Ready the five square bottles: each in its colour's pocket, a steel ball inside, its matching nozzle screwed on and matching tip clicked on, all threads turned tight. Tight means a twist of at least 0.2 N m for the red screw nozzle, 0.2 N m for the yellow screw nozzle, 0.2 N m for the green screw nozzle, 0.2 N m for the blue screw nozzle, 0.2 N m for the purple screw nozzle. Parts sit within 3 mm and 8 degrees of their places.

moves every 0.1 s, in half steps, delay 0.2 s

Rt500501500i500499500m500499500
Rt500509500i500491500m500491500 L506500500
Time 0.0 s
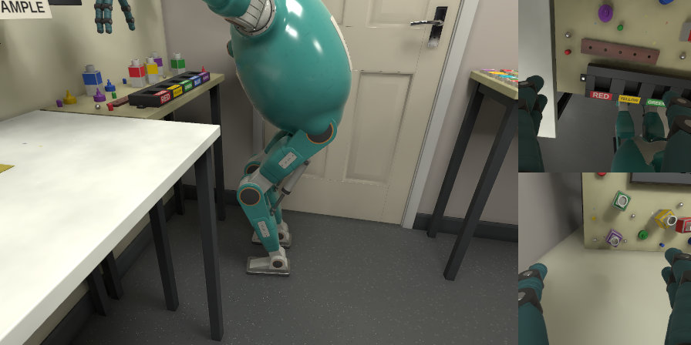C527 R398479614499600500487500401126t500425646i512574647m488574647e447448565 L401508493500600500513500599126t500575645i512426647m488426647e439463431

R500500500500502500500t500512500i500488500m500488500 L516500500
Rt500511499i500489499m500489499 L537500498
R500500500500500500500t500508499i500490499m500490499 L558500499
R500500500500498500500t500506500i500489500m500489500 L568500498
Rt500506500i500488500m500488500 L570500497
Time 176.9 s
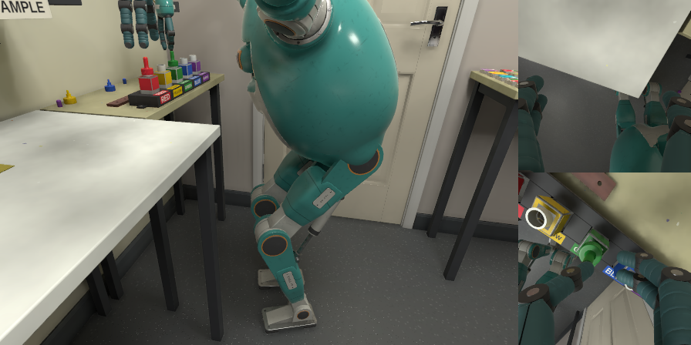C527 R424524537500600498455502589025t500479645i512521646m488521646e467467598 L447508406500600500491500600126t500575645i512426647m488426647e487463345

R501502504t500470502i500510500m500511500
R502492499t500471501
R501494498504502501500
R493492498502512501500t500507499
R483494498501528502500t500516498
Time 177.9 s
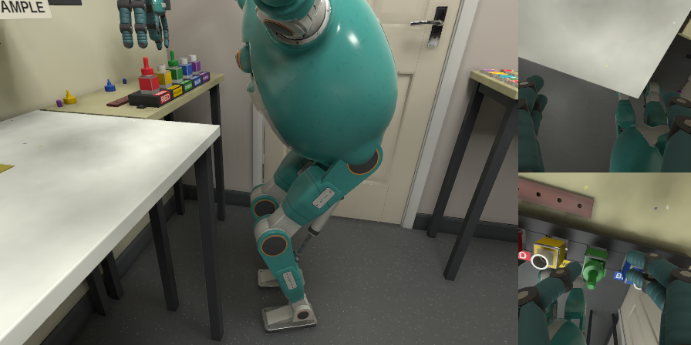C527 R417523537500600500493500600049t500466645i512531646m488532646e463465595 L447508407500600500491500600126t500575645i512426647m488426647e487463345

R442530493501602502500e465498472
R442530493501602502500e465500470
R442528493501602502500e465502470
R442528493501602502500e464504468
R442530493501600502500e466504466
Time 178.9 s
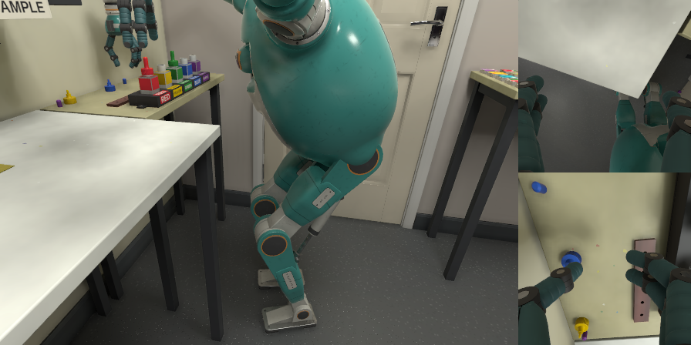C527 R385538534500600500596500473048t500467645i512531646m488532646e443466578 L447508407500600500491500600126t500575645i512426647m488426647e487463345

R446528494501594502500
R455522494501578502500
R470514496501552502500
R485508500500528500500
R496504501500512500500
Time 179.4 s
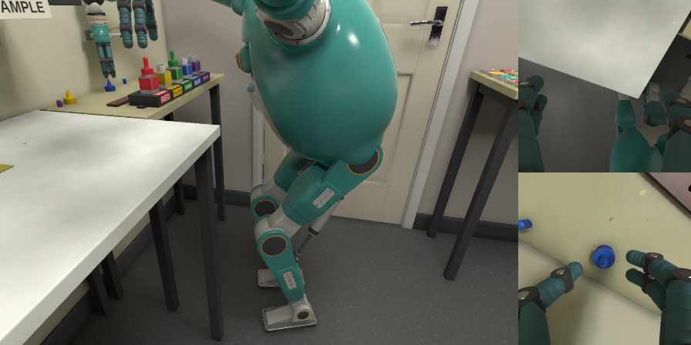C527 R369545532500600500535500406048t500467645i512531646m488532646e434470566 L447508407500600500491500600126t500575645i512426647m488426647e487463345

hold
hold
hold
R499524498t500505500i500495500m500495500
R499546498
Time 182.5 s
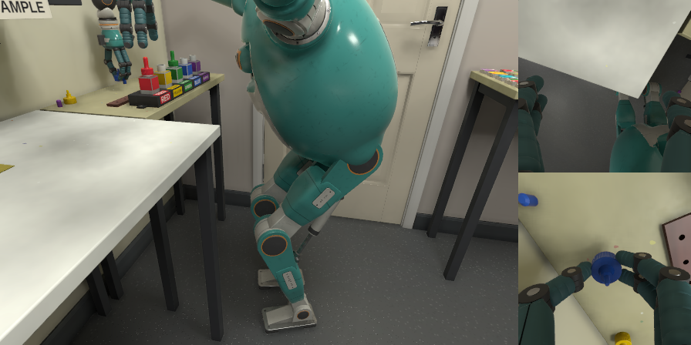C527 R377549535500600500583500444025t500479645i512520646m488521646e439471574 L447508407500600500491500600126t500575645i512426647m488426647e487463345

R544480515499398498500
R544482517499398498500
R544482515499398498500
R544482515499396498500e533496530
R544480515499396498500e535492528
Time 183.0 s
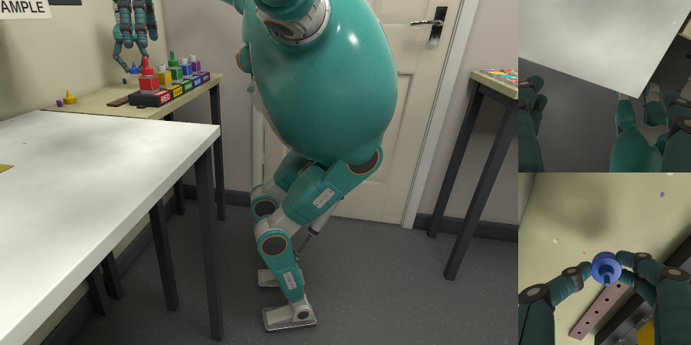C527 R390543539500600500589500546025t500479645i512520646m488521646e448470585 L447508407500600500491500600126t500575645i512426647m488426647e487463345

R544480515499398498500e535496528
R544482515499398498500e535500528
R544482515499396498500e537500527
R544480515499396498500
R544480515499398498500
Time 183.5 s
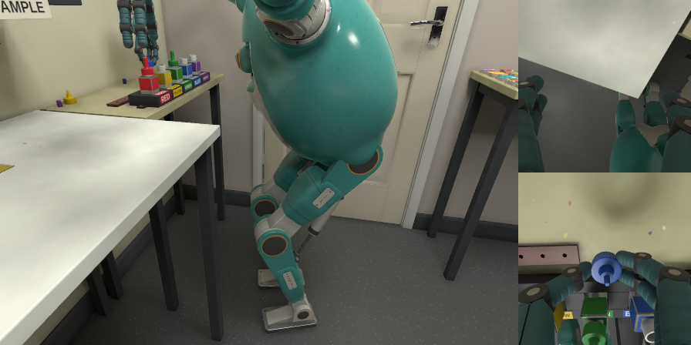C527 R403538543500600500511500599025t500479645i512520646m488521646e457469593 L447508407500600500491500600126t500575645i512426647m488426647e487463345

R544482517499398498500
R542482516499396498500
R542482516499396498500
R544482515499398498500
R544486515499398498500
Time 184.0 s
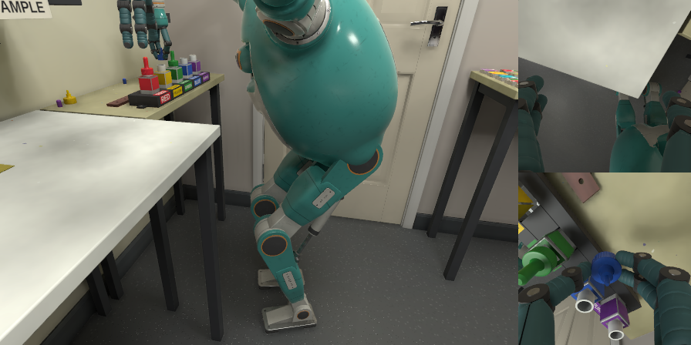C527 R414533547500600500430500572025t500479645i512520646m488521646e468470600 L447508407500600500491500600126t500575645i512426647m488426647e487463345

R544492515499398498500
R544496515499400498500
R537498515500410500500
R530500511500426500500
R518500505501452498500
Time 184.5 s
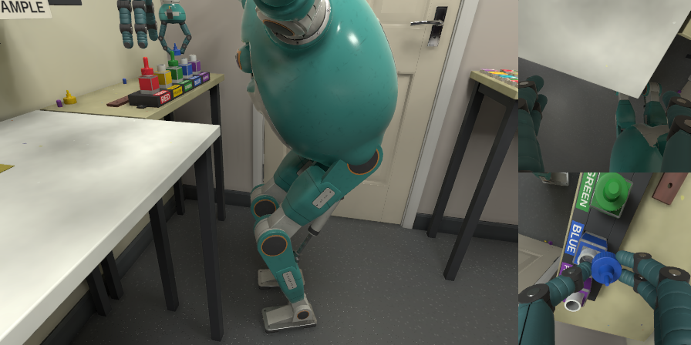C527 R426529551500600500402500482025t500479645i512520646m488521646e479472605 L447508407500600500491500600126t500575645i512426647m488426647e487463345

R509500504501478498500
R502500501500492500500
hold
hold
R499506498500494500500
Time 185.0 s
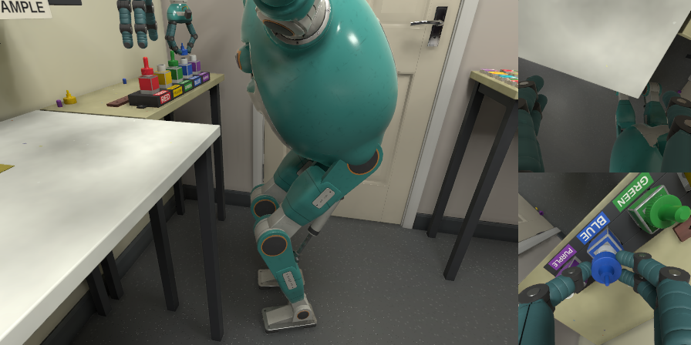C527 R432529554500600500421500439025t500479645i512520646m488521646e484473607 L447508407500600500491500600126t500575645i512426647m488426647e487463345

R501514496499488498500
R501520498499490498500
R500522500
R500518500
R500514500501508502500
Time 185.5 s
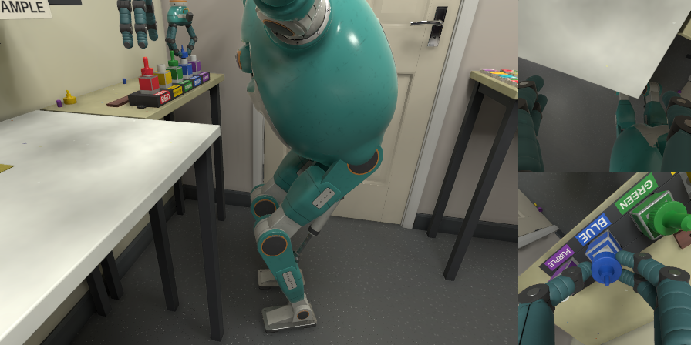C527 R432532553501600500425500433025t500479645i512520646m488521646e483473606 L447508407500600500491500600126t500575645i512426647m488426647e487463345

R500508500501548502500t500513496m500488496
R500502500500590500500
R499502498500610500500
R499502498500614500500
R499502498500614500500
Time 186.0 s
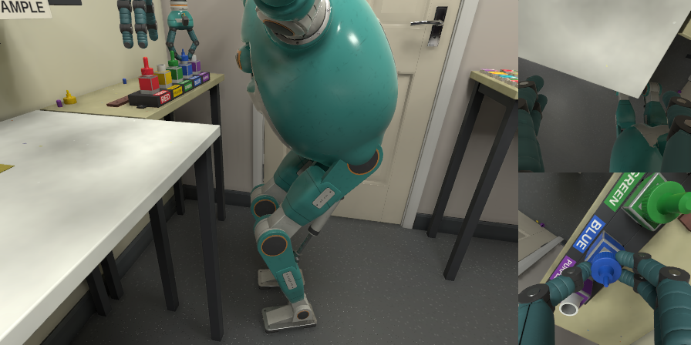C527 R432534553500600500412500453025t500479645i512520646m488521646e483473607 L447508407500600500491500600126t500575645i512426647m488426647e487463345

R499502498500614500500
R499502498501614502500
R500502500500614500500
R500502500500614500500
R498504501500614500500
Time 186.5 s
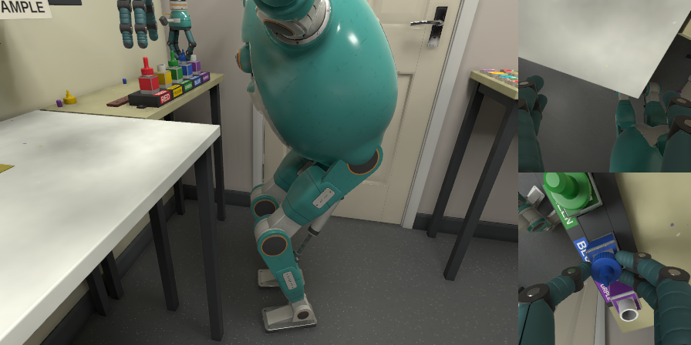C527 R431534553500600500416500554025t500479645i512519646m488521646e483473606 L447508407500600500491500600126t500575645i512426647m488426647e487463345

R498502501500614500500
R500502500500614500500
R500502500500614500500
R500502500500614500500
R500502500500612500500
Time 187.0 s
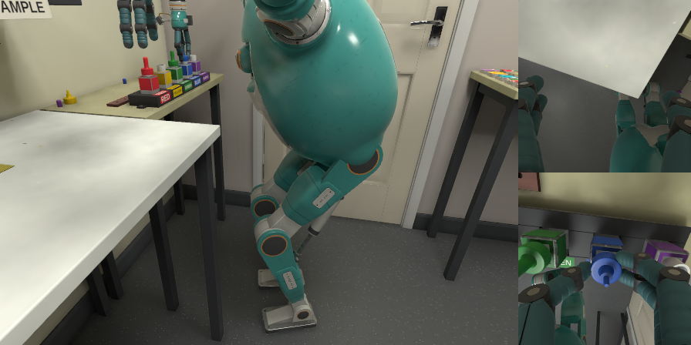C527 R431534553500600500507500600024t500479645i512519646m488521646e483473606 L447508407500600500491500600126t500575645i512426647m488426647e487463345

R500502500500612500500
R500502500501614502500
R500502500501614502500
R500502500500614500500
R500502500500614500500
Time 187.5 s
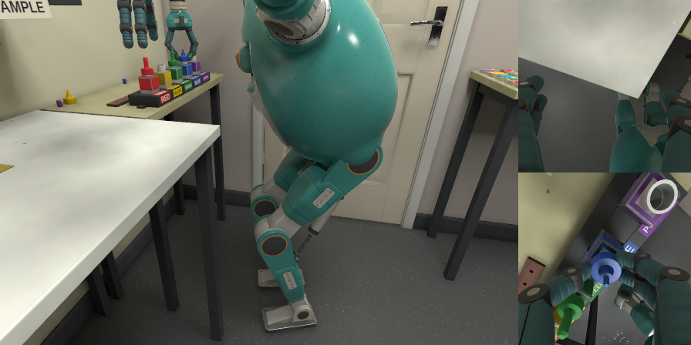C527 R431534553500600500595500533024t500479645i512519646m488521646e483473606 L447508407500600500491500600126t500575645i512426647m488426647e487463345

R500504500500614500500
R501504502501614502500
R501502502501612502500
R500502500501612502500
R500502500500614500500
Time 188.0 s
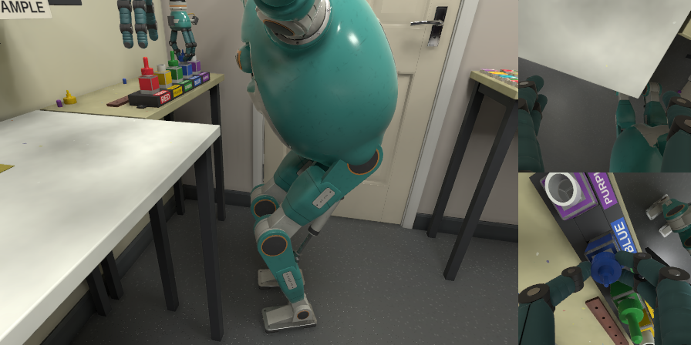C527 R431535553500600500574500433024t500479645i512519646m488521646e483473606 L447508407500600500491500600126t500575645i512426647m488426647e487463345

R502504499500614500500
R502504499501614502500
R500502500501606502500
R500502500500566500500
R500502500500524500500
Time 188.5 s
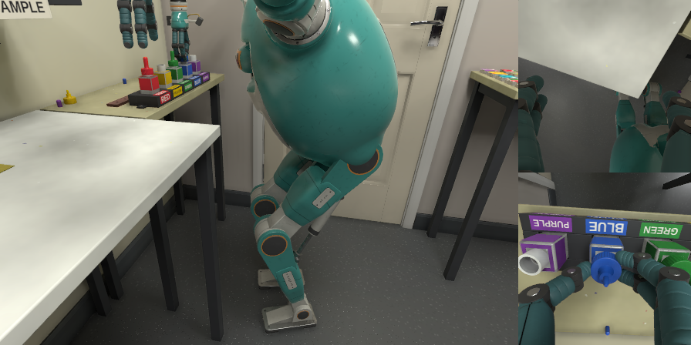C527 R432535553500600500477500403024t500479645i512519646m488521646e484473606 L447508407500600500491500600126t500575645i512426647m488426647e487463345

hold
hold
Rt500511496i500493498m500492498
R500502500500498500500t500504499i500498499m500497499
Rt500499500i500501500m500501500
R500502500500502500500t500498500i500502500m500502500
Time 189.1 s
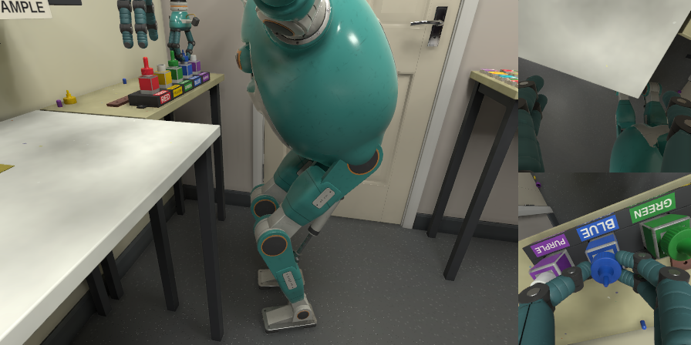C527 R432535553500600500450500413025t500479645i512519646m488521646e484473606 L447508407500600500491500600126t500575645i512426647m488426647e487463345

Rt500497500i500503500m500503500
R498502501500492500500t500496500i500504500m500504500
R498500501500452500500t500496500i500506500m500505500
R498498501499410498500m500503500
R498500501501392498500
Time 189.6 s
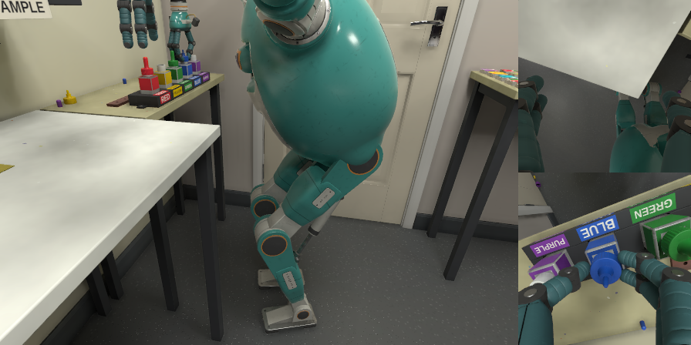C527 R432535553500600500452500412032t500475645i512523646m488524646e484473607 L447508407500600500491500600126t500575645i512426647m488426647e487463345

R498500501500388500500i500501500
R500500500500388500500
R500498500500388500500
R498498499499388498500
R498500499499388498500
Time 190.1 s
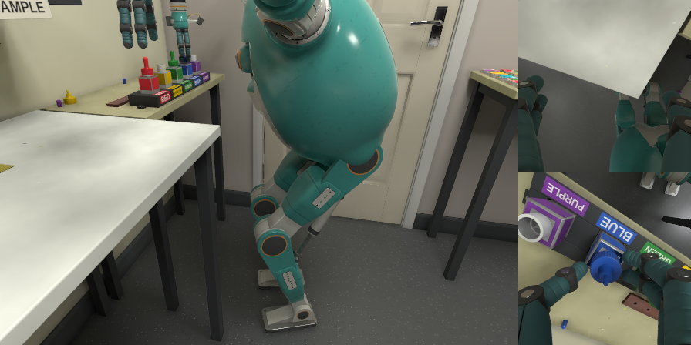C527 R431535553500600500545500411038t500472645i512527646m488527646e483473606 L447508407500600500491500600126t500575645i512426647m488426647e487463345

R499500498500388500500
R500500500500388500500
R500500500499388498500
R499500498499388498500
R499500498500388500500
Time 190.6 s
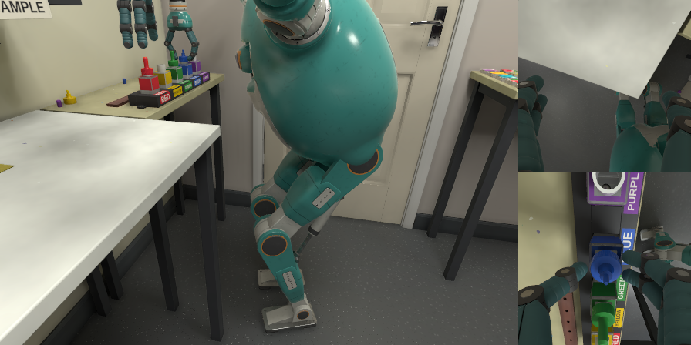C527 R431535553500600500600500496038t500472645i512527646m488527646e483473606 L447508407500600500491500600126t500575645i512426647m488426647e487463345

R502500499500386500500
R502498499500386500500
R502498499499388498500
R502500499499388498500
R500500500499388498500
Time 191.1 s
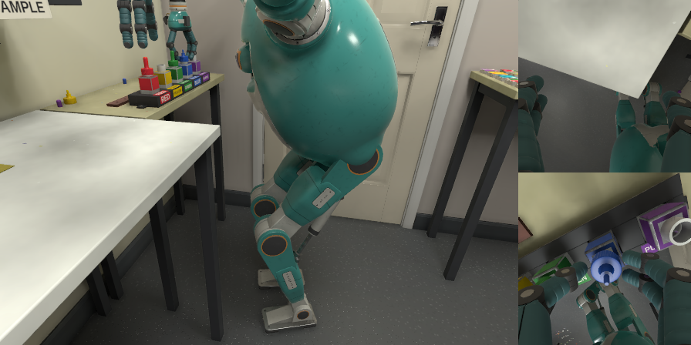C527 R431535553500600500560500580038t500472645i512527646m488527646e483473606 L447508407500600500491500600126t500575645i512426647m488426647e487463345

R500500500500388500500
R502500499500388500500
R502500501499388498500
R501500502499388498500
R501500502499388498500
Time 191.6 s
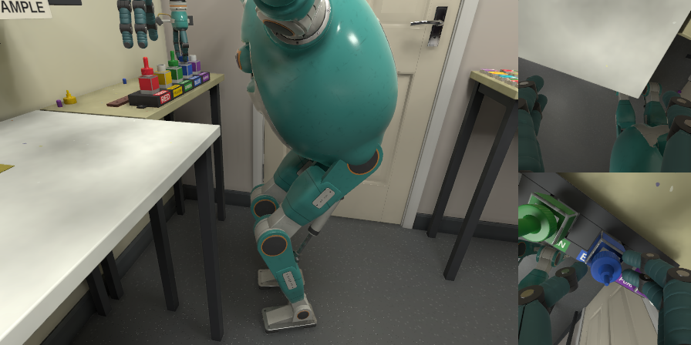C527 R431534553500600501450499587038t500472645i512527646m488527646e483473606 L447508407500600500491500600126t500575645i512426647m488426647e487463345

R501500502499386498500
R501500502500386500500
R500498500500388500500
R500498500499388498500
R498500501499396498500
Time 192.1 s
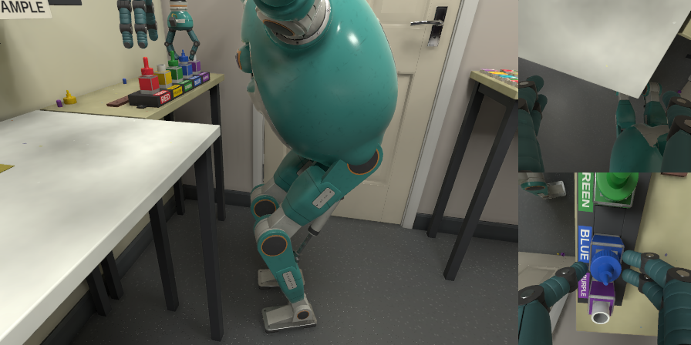C527 R432534553500600501400500498038t500472645i512527646m488527646e483472606 L447508407500600500491500600126t500575645i512426647m488426647e487463345

R499502502500436500500
R500500500500476500500
hold
hold
Rt500504500i500496500m500497500
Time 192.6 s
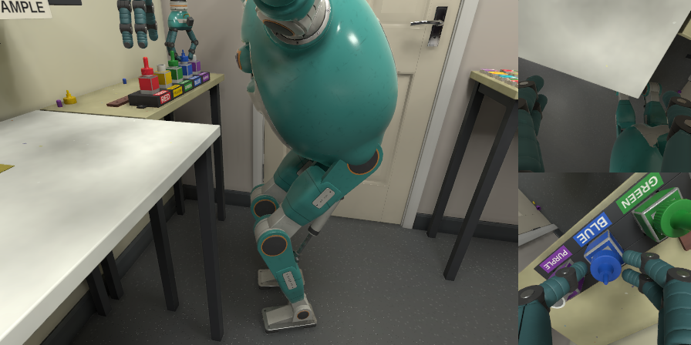C527 R431534553500600501426500433038t500472645i512527646m488527646e484472606 L447508407500600500491500600126t500575645i512426647m488426647e487463345

Rt500505500m500496500
R501500498t500505500i500495500
Rt500505500i500496500m500496500
R500500500t500505500i500496500m500496500
R500500500500508500500t500499500i500495500m500496500
R500500500500548500500t500507498i500495499m500496499
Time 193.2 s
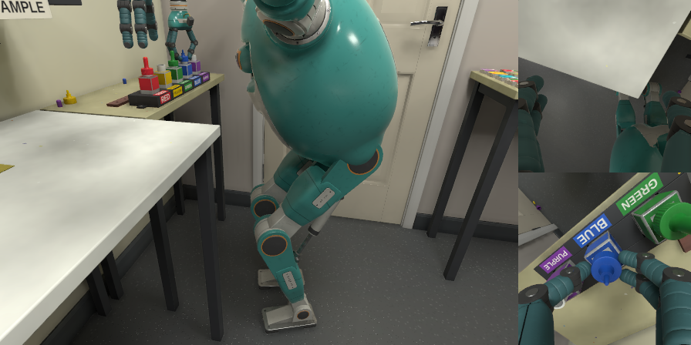C527 R432534553500600501426500432029t500477646i512523646m488523646e483472606 L447508407500600500491500600126t500575645i512426647m488426647e487463345

R500502500500590500500t500521491i500486495m500487495
R499502498500610500500t500533483i500478490m500478491
R501500498501612502500t500533482i500476489m500475490
R502500499501614502500i500475489m500474489
R500500500500614500500t500532483
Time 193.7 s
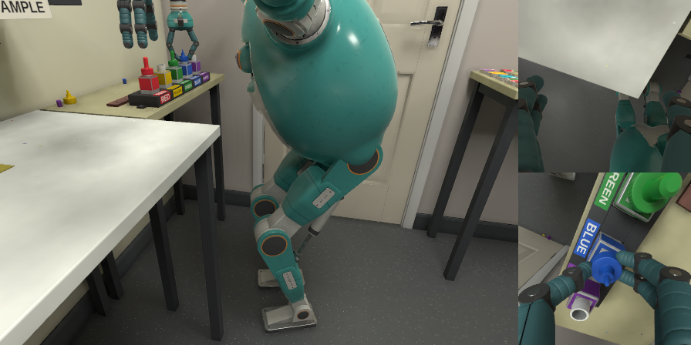C527 R432534553500600500402500483024t500480645i512520646m488521646e483473606 L447508407500600500491500600126t500575645i512426647m488426647e487463345

R499500498500614500500
R499500498500612500500
R500500500500612500500
R500500500500614500500
R499500498500614500500
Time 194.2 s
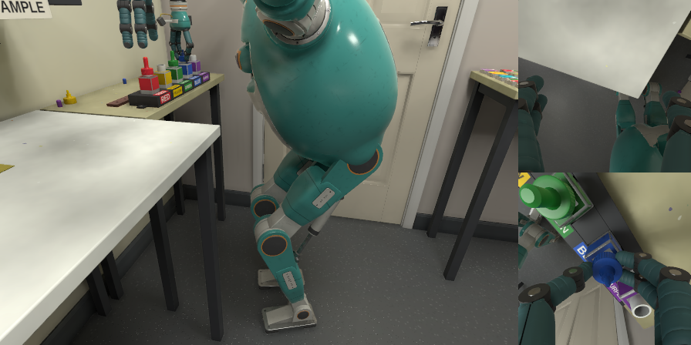C527 R431534553500600500437500578023t500481644i512520646m488521646e483473606 L447508407500600500491500600126t500575645i512426647m488426647e487463345

R499500498500614500500
R500502500500614500500
R500502500501612502500
R498500501501612502500
R498500501500614500500
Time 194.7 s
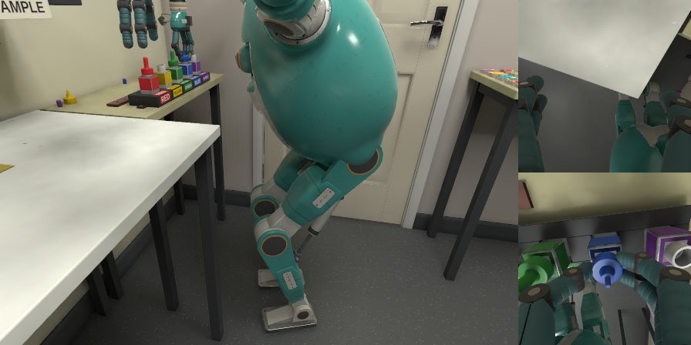C527 R431535552500600500539500592023t500481644i512520646m488521646e482473606 L447508407500600500491500600126t500575645i512426647m488426647e487463345

R498500501498614501500
R500500500501614502500
R500500500501614502500
R500500500500612500500
R501500502500612500500
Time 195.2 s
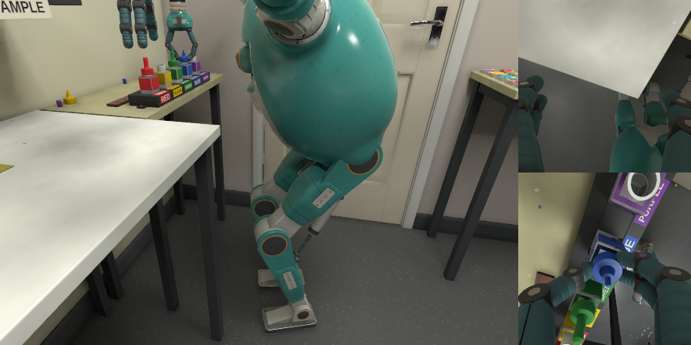C527 R431535553500600500600500509023t500481644i512520646m488521646e483473606 L447508407500600500491500600126t500575645i512426647m488426647e487463345

R501500502501614502500
R500500500501614502500
R500500500500612500500
R500502500500612500500
R502500499501608502500
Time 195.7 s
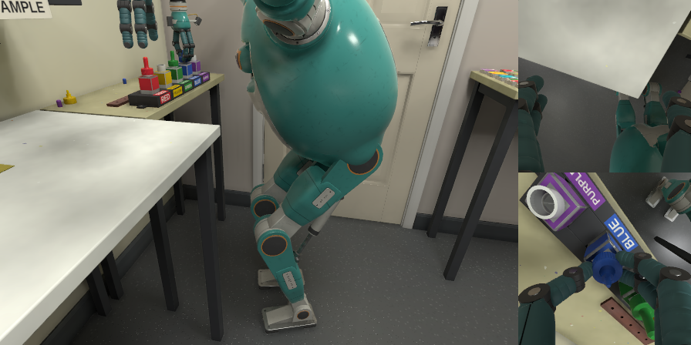C527 R431535553500600501556501417023t500481644i512520646m488521646e483472606 L447508407500600500491500600126t500575645i512426647m488426647e487463345

R502500499501576502500
R500500500500542500500
R500500500498528501500
R500500500498526501500
R500500500500524500500
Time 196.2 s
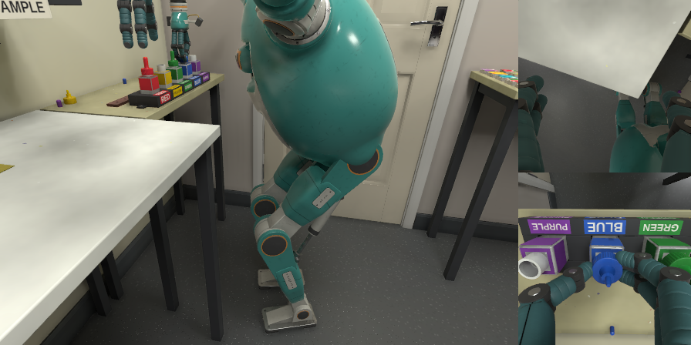C527 R431535553500600501480501402023t500481644i512520646m488521646e483472606 L447508407500600500491500600126t500575645i512426647m488426647e487463345

R500500500500524500500
R500500500500524500500
R500500500500524500500
R500500500500524500500
R500500500500514500500
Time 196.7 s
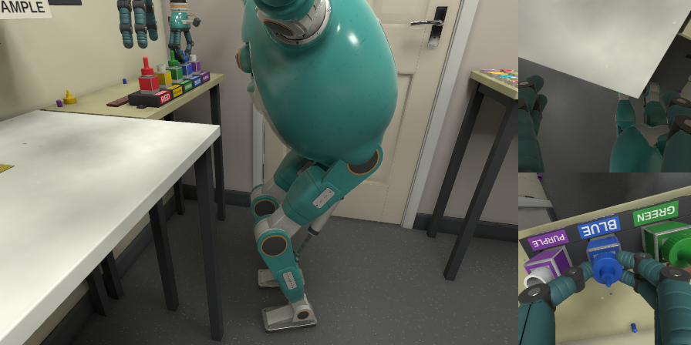C527 R431535553500600500459500409023t500481644i512520646m488521646e484472606 L447508407500600500491500600126t500575645i512426647m488426647e487463345

R500500500500504500500
hold
hold
hold
hold
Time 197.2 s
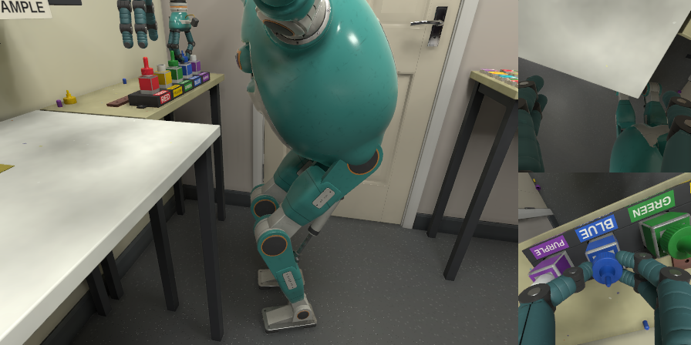C527 R431535553500600500448500415023t500481644i512520646m488521646e484472606 L447508407500600500491500600126t500575645i512426647m488426647e487463345

hold
hold
hold
hold
hold
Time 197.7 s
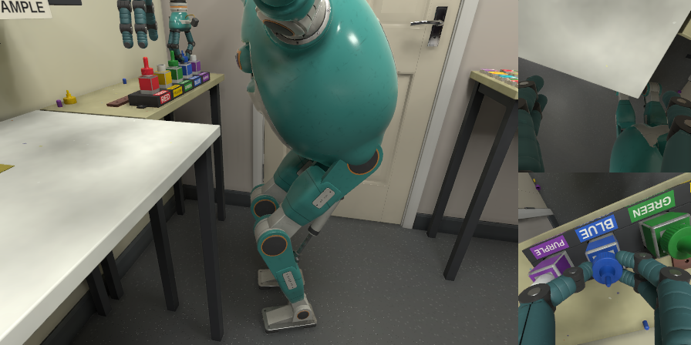C527 R431535553500600500448500415023t500481644i512520646m488521646e484472606 L447508407500600500491500600126t500575645i512426647m488426647e487463345

hold
hold
hold
hold
Rt500531484m500473489
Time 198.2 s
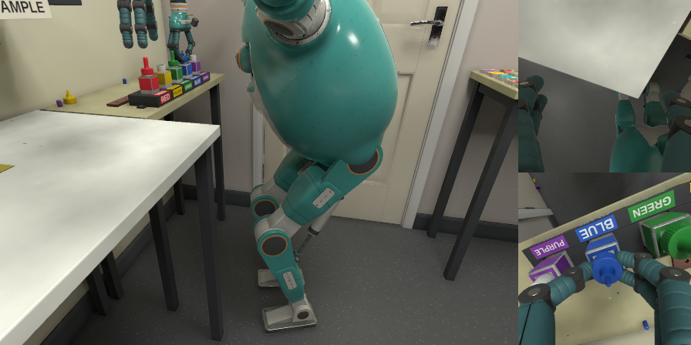C527 R431535553500600500448500415023t500481644i512520646m488521646e484472606 L447508407500600500491500600126t500575645i512426647m488426647e487463345

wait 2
Rt500521491i500483494m500482494
Rt500505498i500496499m500496499
Rt500499500i500501500m500501500
Rt500498500i500502500m500502500
Rt500498500i500503500m500503500
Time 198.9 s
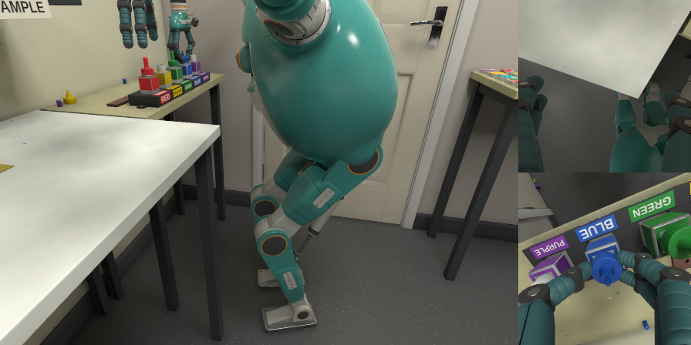C527 R431535553500600500448500415025t500479645i512521646m488522646e484472606 L447508407500600500491500600126t500575645i512426647m488426647e487463345

R500500500500494500500t500496500i500504500m500504500
R500500500500456500500t500495500i500505500m500505500
R500500500500414500500m500502500
R500500500500396500500
R498500501500394500500
